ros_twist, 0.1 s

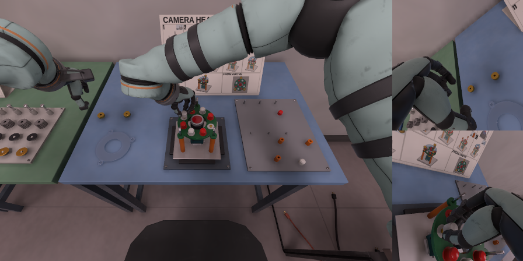R 465 38 135, 0 1 -100, 63 -78 -1, 10, tips 13 25 105, 20 47 105, 6 49 105. L 447 285 203, 0 -1 -100, -94 -34 0, 25, tips 13 -13 91, 13 -66 91, 5 -36 63. Base. Head 0 48. Camera 131 2 509, 58 0 -82, 0 -100 0

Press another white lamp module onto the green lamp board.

right_twist: {linear: {x: 0.004, y: -0.001, z: -0.002}, angular: {x: -0.05, y: 0.05, z: 0.00}}
right_gripper: {position: 0.000}
right_thumb: {thumb_x: 0.000, thumb_y: 0.000, thumb_z: 0.000}
right_index: {index_x: 0.000, index_y: 0.000, index_z: 0.000}
right_middle: {middle_x: 0.000, middle_y: 0.000, middle_z: 0.000}
left_twist: {linear: {x: 0.000, y: 0.000, z: 0.000}, angular: {x: 0.00, y: 0.00, z: 0.00}}
left_gripper: {position: 0.025}
left_thumb: {thumb_x: 0.000, thumb_y: 0.000, thumb_z: 0.000}
left_index: {index_x: 0.000, index_y: 0.000, index_z: 0.000}
left_middle: {middle_x: 0.000, middle_y: 0.000, middle_z: 0.000}
cmd_vel: {linear: {x: 0.000, y: 0.000}, angular: {z: 0.00}}
head: {pan: 0.00, tilt: 0.00}
